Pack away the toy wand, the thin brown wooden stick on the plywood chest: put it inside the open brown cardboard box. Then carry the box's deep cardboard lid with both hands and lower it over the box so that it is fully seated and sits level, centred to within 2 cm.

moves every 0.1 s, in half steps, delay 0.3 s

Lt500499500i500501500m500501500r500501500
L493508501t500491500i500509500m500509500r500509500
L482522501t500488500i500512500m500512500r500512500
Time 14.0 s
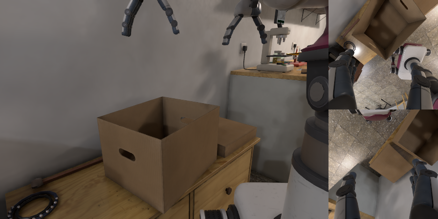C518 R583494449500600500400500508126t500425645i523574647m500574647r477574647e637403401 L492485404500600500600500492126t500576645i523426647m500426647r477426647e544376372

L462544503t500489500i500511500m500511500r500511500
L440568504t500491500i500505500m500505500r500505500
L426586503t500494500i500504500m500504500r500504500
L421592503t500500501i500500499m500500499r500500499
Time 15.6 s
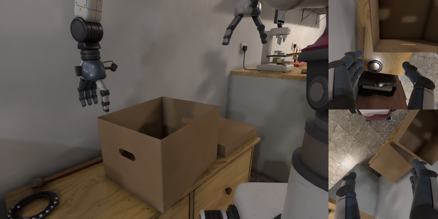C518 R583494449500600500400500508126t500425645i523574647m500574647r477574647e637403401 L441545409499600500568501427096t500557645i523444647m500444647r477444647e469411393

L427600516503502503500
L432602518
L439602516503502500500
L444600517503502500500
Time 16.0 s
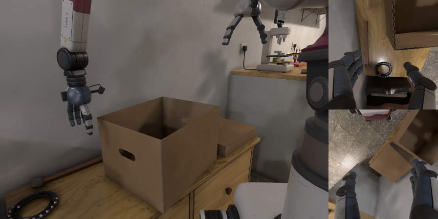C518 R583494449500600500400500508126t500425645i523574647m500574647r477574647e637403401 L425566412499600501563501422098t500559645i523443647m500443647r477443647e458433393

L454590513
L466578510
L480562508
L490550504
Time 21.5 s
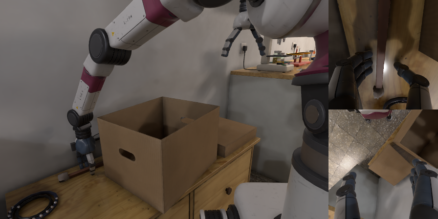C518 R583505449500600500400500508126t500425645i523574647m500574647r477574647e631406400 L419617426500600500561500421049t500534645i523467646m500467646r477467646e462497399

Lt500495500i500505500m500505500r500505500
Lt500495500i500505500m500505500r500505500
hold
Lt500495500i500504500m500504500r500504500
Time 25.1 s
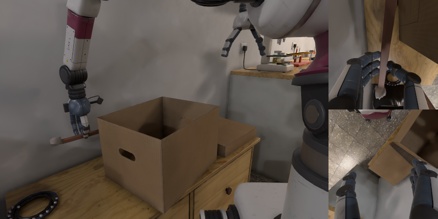C518 R583505449500600500400500508126t500425645i523574647m500574647r477574647e631407400 L420577425500600501561501421013t500517644i523486647m500486646r477485647e456452399

L510380499497502500500
L516380499497506500500
L527382502499508499500
L541390503499508499500e565418491
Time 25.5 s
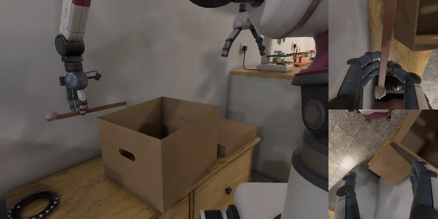C518 R583505449500600500400500508126t500425645i523574647m500574647r477574647e631407400 L421549425500600501561501421013t500517644i523486647m500486646r477485647e461431396

L565410511497510500500e589428516
L588436521497510500500e597442527
L607468532499512499500e587458525
L611492536499512499500
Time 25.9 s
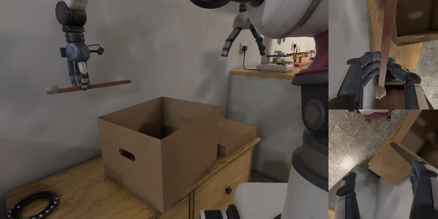C518 R583505449500600500400500508126t500425645i523574647m500574647r477574647e631407400 L428526425500600501557501418013t500517644i523486647m500486646r477485647e471413392

L608516530500512500500
L605536522500512500500
L603554508500512497500
L595566493500510497500
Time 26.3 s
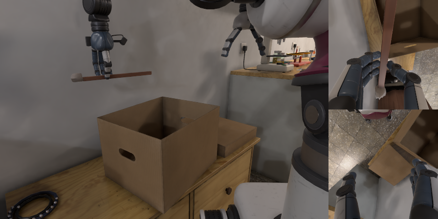C518 R583505449500600500400500508126t500425645i523574647m500574647r477574647e631407400 L450520431499600500550500413013t500517644i523486647m500486646r477485647e489403397

L587566484501508499500
L578560481500508500500
L566550482500506500500
L553540486500504497500t500489496r500508497
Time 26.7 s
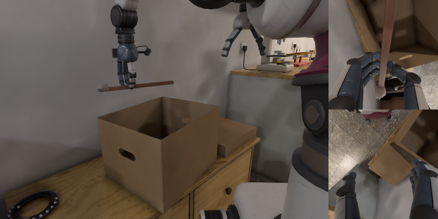C518 R583505449500600500400500508126t500425645i523574647m500574647r477574647e631407400 L471532432500600500543500410013t500517644i523486647m500486646r477485647e497404403

L540530490500504497500
L529522492
L517512495
hold
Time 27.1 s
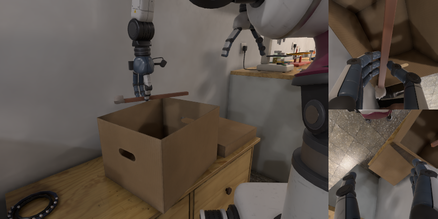C518 R583505449500600500400500508126t500425645i523574647m500574647r477574647e631407400 L484542428500600500539500408013t500517644i523486647m500486646r477485647e499408408

hold
hold
L499514501
L500532500
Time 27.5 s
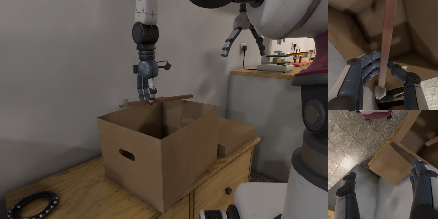C518 R583505449500600500400500508126t500425645i523574647m500574647r477574647e631407400 L487545428500600500538500408013t500517645i523486647m500486646r477486646e499410410

L500560500
L500584500
L501600499
L501604499
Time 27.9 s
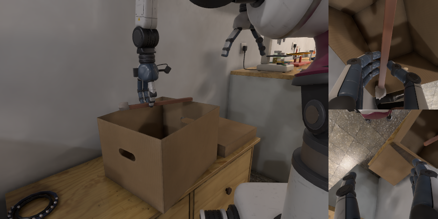C518 R583505449500600500400500508126t500425645i523574647m500574647r477574647e631407400 L487549428500600500538500408013t500517645i523486647m500486646r477486646e498412411

L501606499
L501606499
L500606497
L499606499
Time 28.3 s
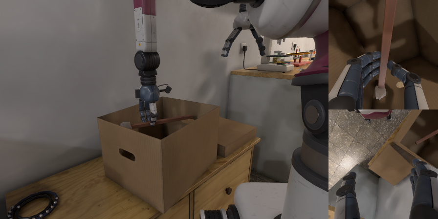C518 R583505449500600500400500508126t500425645i523574647m500574647r477574647e631406400 L487570428500600499538499408013t500517645i523486647m500486646r477486646e491430420

L500606500
L501602499
L501588499
L501572499
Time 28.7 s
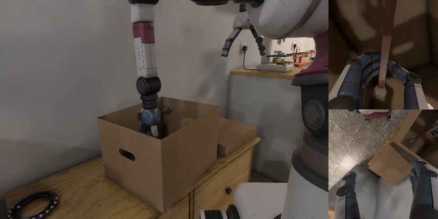C518 R583505449500600500400500508126t500425645i523574647m500574647r477574647e631406400 L487592427500600499538499408013t500517645i523486647m500486646r477486646e487452425

L500552500
L499536499
L500526500
L501522499
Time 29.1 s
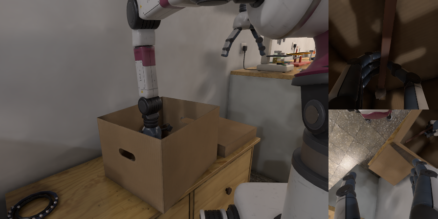C518 R583505449500600500400500508126t500425645i523574647m500574647r477574647e631406400 L487610427500600499538499408013t500517645i523486647m500486646r477486646e486471426

L500514500
L500506500t500492497i500506498m500505498r500506498
Lt500497499i500502499m500502499r500502499
Lt500501500i500499500m500499500r500499500
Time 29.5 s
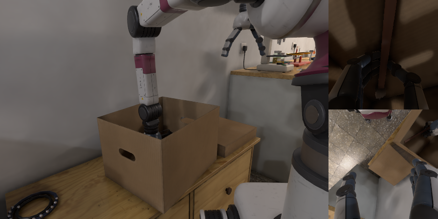C518 R583505449500600500400500508126t500425645i523574647m500574647r477574647e631406400 L487616427500600500538499408013t500517645i523486647m500486646r477486646e486477425

Lt500502500i500498500m500498500r500498500
Lt500503500i500496500m500496500r500496500
Lt500504500i500495500m500495500r500496500
Lt500509500i500490500m500491500r500491500
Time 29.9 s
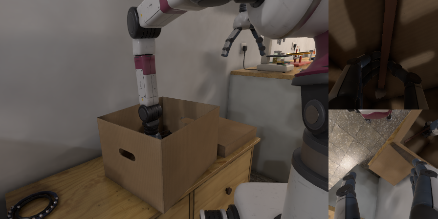C518 R583505449500600500400500508126t500425645i523574647m500574647r477574647e631407400 L487616427500600500538500408015t500518645i523486647m500485646r477485647e486478425

Lt500507500m500492500r500492500
hold
hold
hold
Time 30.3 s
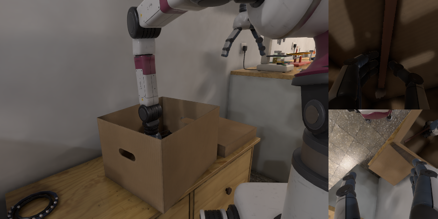C518 R583505449500600500400500508126t500425645i523574647m500574647r477574647e631407400 L487616427500600500538500408024t500522645i523481647m500480646r477480647e486478425

hold
R503512506498508504500t500504500i500496500m500496500r500496500 L500486500
R505526511497518511500t500505500i500495500m500495500r500495500 L500468500t500504500i500496500m500496500r500496500
R509550519495534521500 L501442501t500513500i500487500m500487500r500488500
R511568523493550528500t500504500i500496500m500496500r500496500 L500418500t500520500i500480500m500480500r500480500
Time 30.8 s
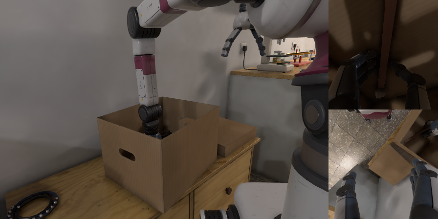C518 R583505449500600500400500508126t500425645i523574647m500574647r477574647e631407400 L487616427500600500538500408035t500527645i523475647m500475646r477474647e486478425

R510582526492562532500t500503500i500496500m500496500r500496500 L500400500t500526500i500474500m500474500r500474500
R510586526490568536500t500503500i500496500m500496500r500496500 L500392500t500527500i500473500m500472500r500473500
R506586524490572536500t500503500 L500390500t500521500i500479500m500479500r500479500
R504582521490572534500t500502501 L500390500t500516499i500487499r500487499
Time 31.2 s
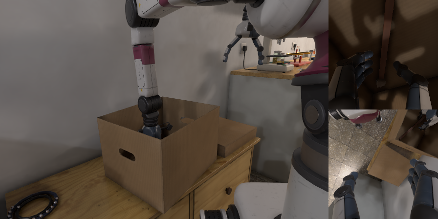C518 R584514453487599498406488531121t500430645i523568647m500568647r477568647e636412405 L487605427500600500538500408053t500536645i523465647m500465647r477465647e485467426

R501576518489574532500t500513502i500494501m500494501r500494501 L499390501
R499572517488574531500t500502500i500499500m500499500r500499500 L499388501
R501568516489574529500t500511502i500494501m500494501r500494501 L500388500499500501500t500502500
R500564514488576528500t500495498i500503499m500503499r500503499 L503390503t500501500
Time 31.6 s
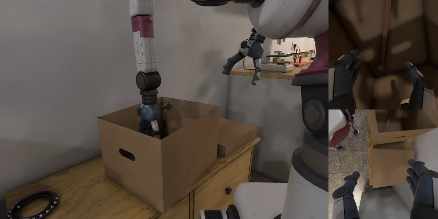C518 R584532458463593504438472573113t500433646i523564647m500564647r477564647e645423414 L487582427500600501538500408106t500561646i523438647m500438647r477438647e486444423

R498558513488576528500 L514398517496498498500
R498554510488576525500t500494498 L527410538495494494500
R500550508487576524500 L543432561493490493500e579460497
R500544506487578524500 L556454577492490491500e582486514
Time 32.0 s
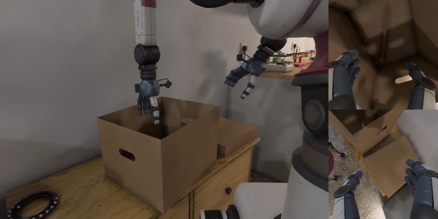C518 R584546462450585519490472596102t500440647i523560648m500560648r477560648e652435419 L487559427500600501538501408111t500566645i523436647m500436647r477436646e493422416

R498538504487578524500 L564472586490490490500e571506524
R499534501487576521500 L565482587491490487500e557518526
R497528500485576519500 L565490587492488486500
R497524497485576519500 L566498588492488486500
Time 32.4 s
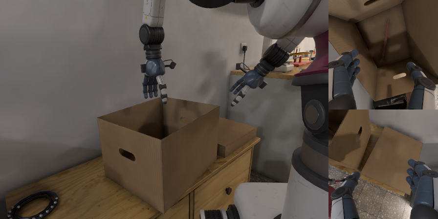C518 R584556464452579539546485587112t500435645i523564647m500564647r477564647e656447422 L496544438505600497543495410112t500566645i523436647m500436647r477436646e508412414

R496518498485576519500 L568504590491488487500
R496512498485576519500 L566506588493490487500
R494508497487576518500 L569508586496490487500
R494506497487576518500 L569510583496488487500
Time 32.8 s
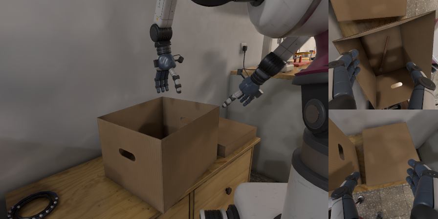C518 R584562464466578553587503550112t500435645i523564647m500564647r477564647e656458424 L510541456514599491550485415112t500566645i523436647m500436647r477436646e519418421

R493504498487576518500 L571510579498488489500
R494502500485576517500 L570510577500490489500
R494502497485572517500 L563510570503492492500
R496504498487564512500 L552512561502494493500
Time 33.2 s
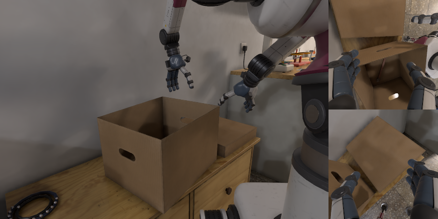C518 R583564464484580558598517503112t500435645i523564647m500564647r477564647e652466425 L522542472523597487554477419112t500566645i523436647m500436647r477436646e524430428

R499504499491548508500 L538510547502496496500
R500502500494530505500 L524508532502496496500
R499502499497514503500 L512504516
L504502504
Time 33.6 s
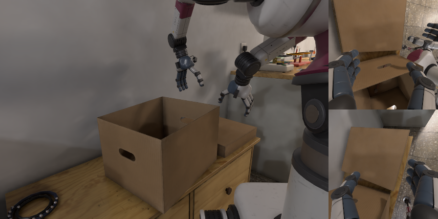C518 R583565463506586551580526446112t500435645i523564647m500564647r477564647e646472425 L538545489530595488557472423112t500566645i523436647m500436647r477436646e528443432

hold
hold
L500502500
R500512500e501512507 L500514500499500501500e500508506
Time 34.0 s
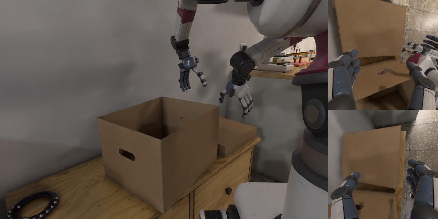C518 R583566463511588547571527434112t500435645i523564647m500564647r477564647e644474424 L541546493532594488558471424112t500566645i523436647m500436647r477436646e528448433

R500530497497500500500e501528516 L499532499e494516514
R500550497e502542526 L499552499497500500500e489522524
R500558500497500500500e502550531 L499560501497500500500e488526528
R500562497e503558533 L500562500e489530529
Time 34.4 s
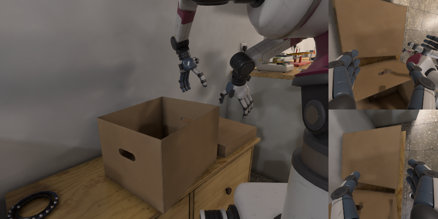C518 R583566463511587547571527435112t500435645i523564647m500564647r477564647e644475425 L541547493532594489558471424112t500566645i523436647m500436647r477436646e528449433

R500552500e505554531 L500552500e489522527
R499542499500500500500e505550531 L500542497e491516525
R500538500e506548533 L501538499e492516524
R500542500e506550533 L500542500497500500500e492520524
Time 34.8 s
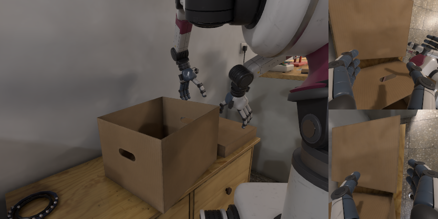C518 R583580462511589545571525434112t500435645i523564647m500564647r477564647e644486430 L541561493531594487558470425112t500566645i523436647m500436647r477436646e526454439

R500542500e505552531 L499542501e489520524
R499538501e505550531 L500536500500500500500e489516521
R500532503e505548531 L501528501e490510518
R500528503503500500500e505546531 L501526501503502500500e490510515
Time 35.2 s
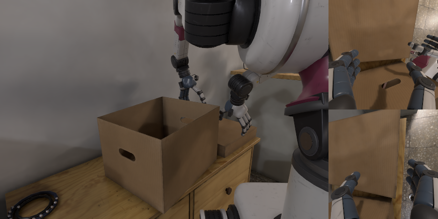C518 R583589462510589545571525434112t500435645i523564647m500564647r477564647e646496437 L541570492531594486558469425112t500566645i523436647m500436647r477436646e524458444

R500520506504500499500e505542531 L500518503e488506511
R501506507504500499500 L500502503503500500500e489496502
R501496504 L500492503e493494498
L500492500501500499500e494496497
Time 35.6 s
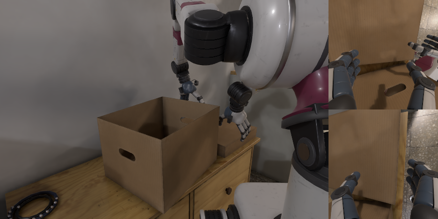C518 R583596463510588546571526434112t500435645i523564647m500564647r477564647e647507444 L541577493531594487558470424112t500566645i523436647m500436647r477436646e522461448

R500504497 Le500506503
hold
hold
R501510504 L504500504
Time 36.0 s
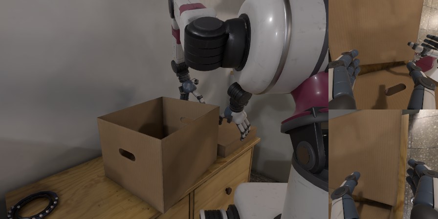C518 R583595463511587547571527435112t500435645i523564647m500564647r477564647e647509446 L541575493532594489558472424112t500566645i523436647m500436647r477436646e520460448

R502524511 L510506510
R502540517 L519510518
R501544521 L526510525
R497542517 L530510529
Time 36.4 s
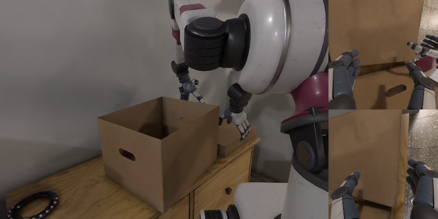C518 R583596464511587547571526435112t500435645i523564647m500564647r477564647e647510446 L541575493532594489558471424112t500566645i523436647m500436647r477436646e521460448

R494536511 L530512529
R493528507 L530512529
R496520504 L530512529
R502512496 L530516529
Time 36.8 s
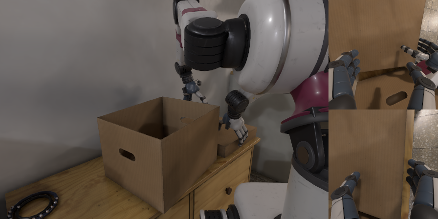C518 R583605468511588547571526435112t500435645i523564647m500564647r477564647e646515445 L547578499532594488558471424112t500566645i523436647m500436647r477436646e524465450

R505508485 L530518529
R511506473 L527522529
R518504461 L525522526
R528502454t500504501 L525522523
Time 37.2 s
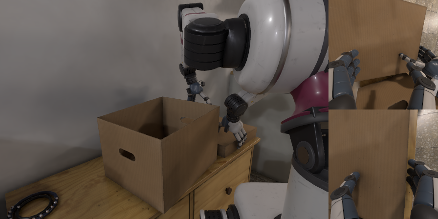C518 R582608468511587548571527435114t500432645i523564647m500564647r477564647e645517444 L553580505532594488558471424112t500566645i523436647m500436647r477436646e529471453

R534502449t500505501 L522522521
R543502446t500506501 L519524520
R546504446 L518524519
R541504450t500506502 L516526518
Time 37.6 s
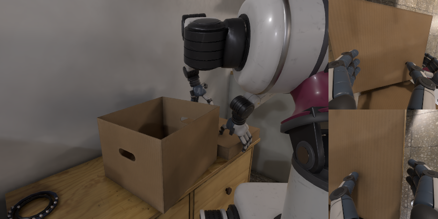C518 R586609462510587548571527435116t500431644i523564647m500564647r477564647e648518444 L558584510532594488558471424112t500566645i523436647m500436647r477436646e533480455

R535504456t500506502 L515528516
R528502468t500506502 L514530515
R519502479t500506502 L515528513
R515496486 L511522512
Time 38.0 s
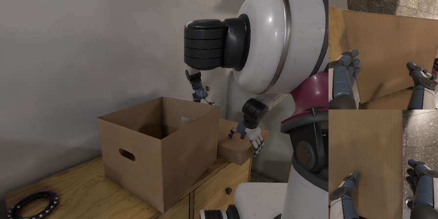C518 R594609451510587548571528435114t500432644i523564647m500564647r477564647e654518444 L562589514532594488558471424112t500566645i523436647m500436647r477436646e535489456

R512492489t500506501 L507516507
R507492493 L504510504
Rt500503500 L501504501
Rt500501500
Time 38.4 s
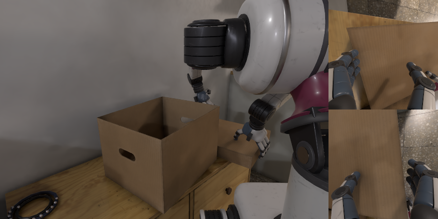C518 R598608446510587547571527435111t500436646i523564647m500564647r477564647e657518444 L565595517532594488558471424112t500566645i523436647m500436647r477436646e537498456

Rt500499500
Rt500498500
R500498500t500497500 L496502498499498501500
R500496500 L490502498497494503500
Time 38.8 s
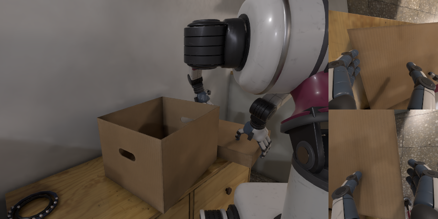C518 R599607445511588547571526435108t500438646i523564647m500564647r477564647e657518444 L565596517532594488558471424112t500566645i523436647m500436647r477436646e537500456

R501492501500498500500t500497499 L480502497496490504500
R501492501500494500500 L469500493493484507500
R500494503500490500500 L464506490491482508500
R500496503500486500500 L466518490491484508500
R501500504500484500500 L478532494494488505500
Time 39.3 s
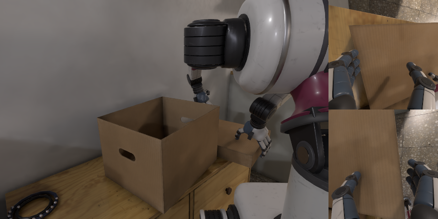C518 R599607445511588547571526435111t500436646i523564647m500564647r477564647e657517444 L564596517531594488560471426112t500566645i523436647m500436647r477436646e537500456

R503502506500484500500 L490540495
R500502506500488500500 L500540497
R497506506500494500500 L504538496
R494508505 L506526495
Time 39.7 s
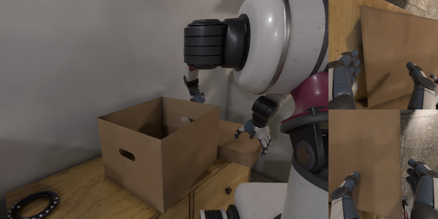C518 R599605446506588548577526442112t500434645i523564647m500564647r477564647e659515444 L557599515527595486571470436112t500566645i523436647m500436647r477436646e535501456

R494508505 L509514492
R491504508 L515504489
R488502514 L518500484
R487500515 L515500483
